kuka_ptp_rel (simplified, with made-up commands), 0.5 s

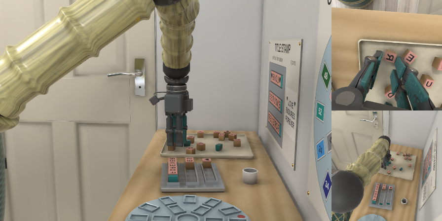R joints 130 20 51 103 -55 -64 -72, 702 0 842, 0 0 -100, 72 69 0, 28. Torso joints 419. Camera 147 -1005 1150, 45 87 -18, 89 -46 -1

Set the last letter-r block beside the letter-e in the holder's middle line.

PTP_REL {A1 -0.35, A2 -0.16, A3 -0.24, A4 0.21, A5 -0.36, A6 0.55, A7 -0.19}
GRIP(19.4)
